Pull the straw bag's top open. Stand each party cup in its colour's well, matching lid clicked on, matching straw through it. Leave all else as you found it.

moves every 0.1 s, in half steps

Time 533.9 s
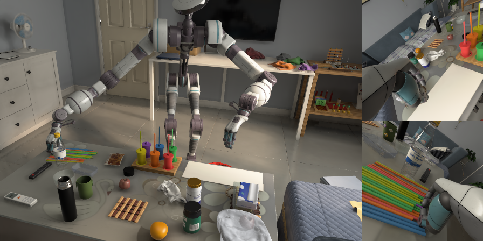C524 R302741644499600493482493402000t524544633i527572636m509554593e370646754 L575686593500600500559500581021t521463653i530421655m506421655e646628712

R513502499
R506504500
R502506501
hold
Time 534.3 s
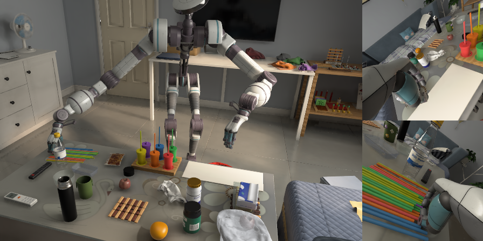C524 R304741643499600493482493402000t524545633i527571635m509554593e370647755 L575685593500600500559500581021t521463653i530421655m506421655e646628712

hold
hold
hold
Ri499501500
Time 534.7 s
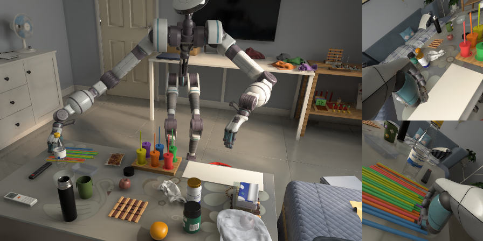C524 R304741643500600493482493402000t524545633i527571635m509554593e370647755 L575686593500600500559500581021t521463653i530421655m506421655e646628712

hold
Rt500500501
hold
Rt500500501
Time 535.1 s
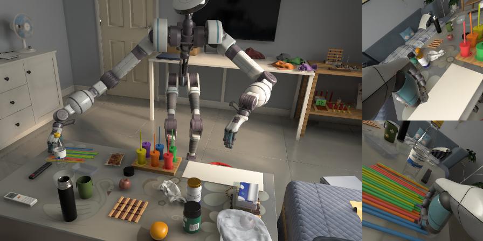C524 R304741643500600493482493402000t524545633i527572635m509554593e370647755 L575686593500600500559500581021t521463653i530421655m506421655e646628712

hold
Rt500500501
hold
hold
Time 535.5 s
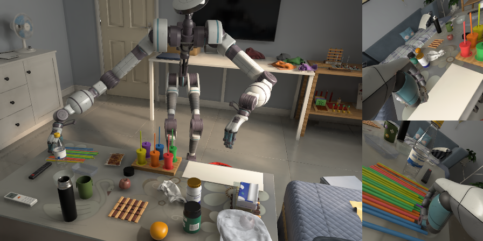C524 R304741643500600493482493402000t524545633i527572635m509554593e370647755 L575686593500600500559500581021t521463653i530421655m506421655e646628712

R498504499
R498502499500496500500
R500500500500492500500
R500500500500486500500t500499501
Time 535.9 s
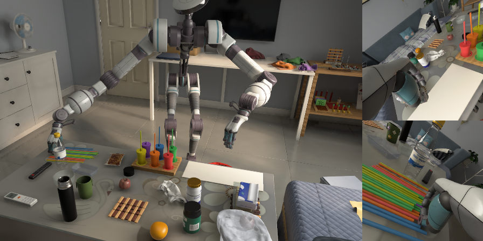C524 R304741643500600493486493401000t524546633i527572635m509554593e370647755 L575686593500600500559500581021t521463653i530421655m506421655e646628712

R503500499500476500500
R503500497500470500500
R503502497500470500500
R503502499500470500500
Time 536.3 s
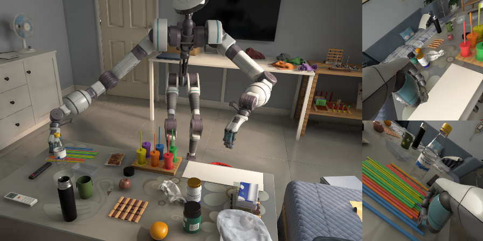C524 R305741643501600493507493400000t524545634i527572635m509554593e370645748 L575686593500600500559500581021t521463653i530421655m506421655e646628712

R503502499501470498500
R504502500501478498500
R504502500t500499500
R504502501502506501500
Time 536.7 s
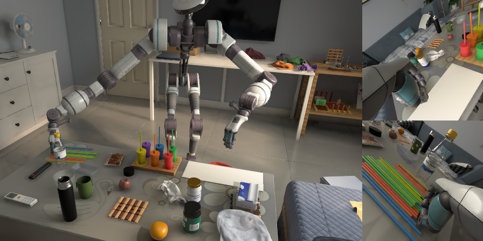C524 R305741643502600493519493402000t524545633i527572635m509554593e369643741 L575686593500600500559500581021t521463653i530421655m506421655e646628712

R502502501502522501500
R502502501500530500500
R504500501498532499500
R506500500498530499500
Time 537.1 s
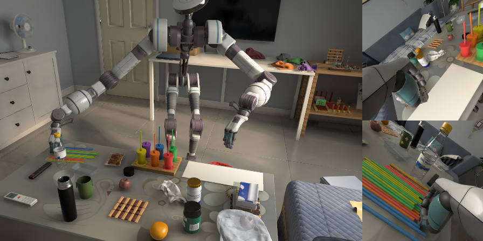C524 R306741643501600494498494400000t524545633i527572635m509554593e370646750 L575686593500600500559500581021t521463653i530421655m506421655e646628712

R504500500499530502500
R504500500499524502500
R506500500497516501500
R504502500498508499500
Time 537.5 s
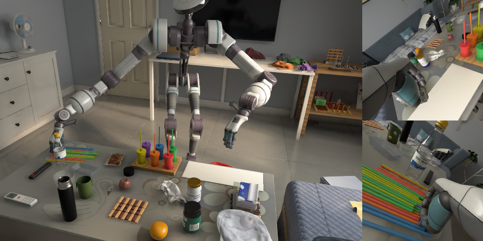C524 R307741643500600493483493402000t524545633i527572635m509554593e370647757 L575686593500600500559500581021t521463653i530421655m506421655e646628712

R502506501
R500506500
R500506500
Ri500499500
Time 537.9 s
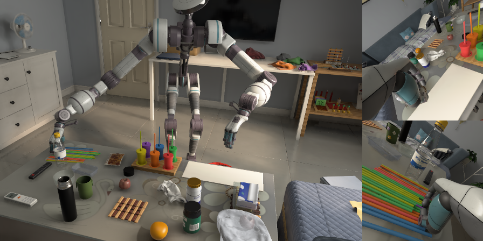C524 R307741643500600493482493402000t524545633i527572635m509554593e370648757 L575686593500600500559500581021t521463653i530421655m506421655e646628712

hold
hold
hold
Rt500500501i500499500
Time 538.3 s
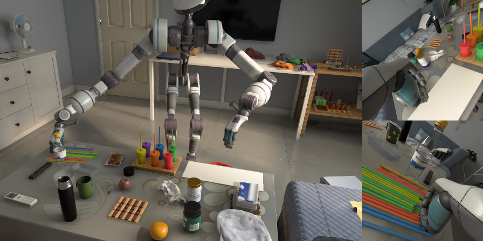C524 R307741643500600493482493402000t524545633i527572635m509554593e370648757 L575686593500600500559500581021t521463653i530421655m506421655e646628712

Rt500504500i501496500
Ri501495500
Rt500504500
Rt500499500i499500500
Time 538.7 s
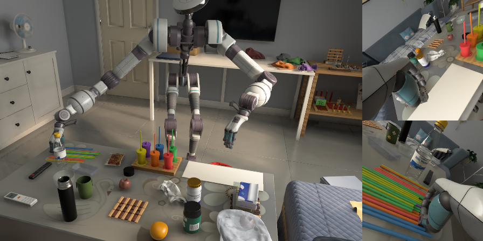C524 R307741643500600493482493402000t524547633i528568635m509554593e370648757 L575686593500600500559500581021t521463653i530421655m506421655e646628712

Rt500501499i500498499m500500498
Rm500499496
R497504501t500502499
R496502500m500500496
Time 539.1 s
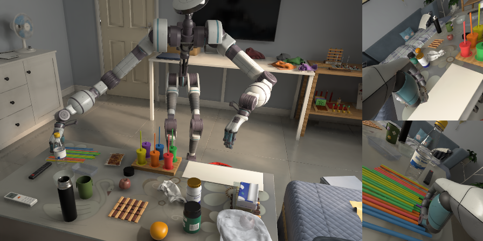C524 R307741643500600493482493402000t524547632i528568635m509553589e370648757 L575686593500600500559500581021t521463653i530421655m506421655e646628712

R489500502m500500496
R482498502
R478498502m500500497
R478500502
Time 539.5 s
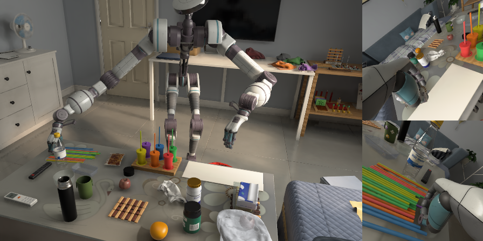C524 R303741643500600493482493402000t524547632i527568635m509554585e370647755 L575686593500600500559500581021t521463653i530421655m506421655e646628712

R482500502m500501498
R487500501
R491500501
hold
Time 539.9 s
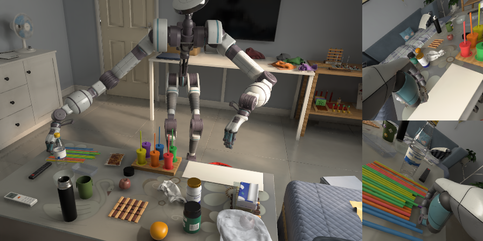C524 R301741644500600493482493402000t524547632i527568635m509555584e370646753 L575686593500600500559500581021t521463653i530421655m506421655e646628712

hold
hold
Rt500501500i500499500
Rt500499500i500501500
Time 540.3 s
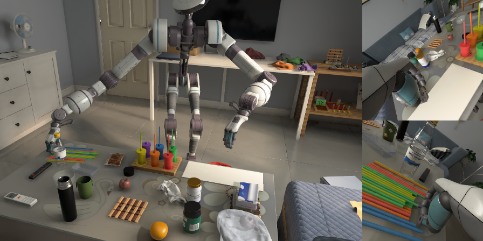C524 R301741644500600493482493402000t524547633i527568635m509555584e370646753 L575686593500600500559500581021t521463653i530421655m506421655e646628712

hold
hold
Rt500498500i500503500m500500501
Rm500500505
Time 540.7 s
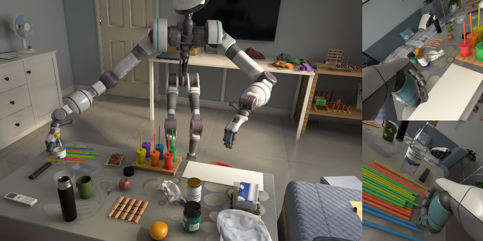C524 R301741644500600493482493402000t524546633i527570635m509555584e370646753 L575686593500600500559500581021t521463653i530421655m506421655e646628712

R502500501m500500507
R504500500t500500501m500500507
R509500499
R513500499
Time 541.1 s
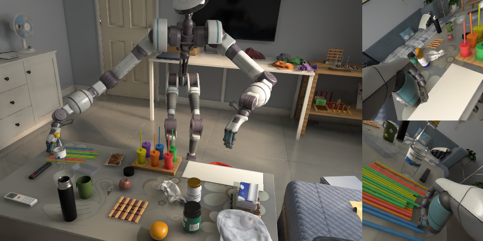C524 R302741644500600493482493402000t524545633i527571635m509554592e370646754 L575686593500600500559500581021t521463653i530421655m506421655e646628712

R511500498m500500501
R509500499
R504504500t501499500
R502506501
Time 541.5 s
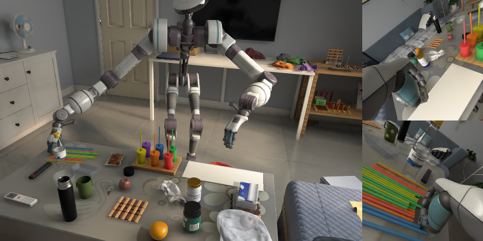C524 R303741643500600493482493402000t524545633i527571635m509554592e370647755 L575686593500600500559500581021t521463653i530421655m506421655e646628712

R500506500
Ri499500500
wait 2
Rt500502501i500498501
Rt500504501i500496501
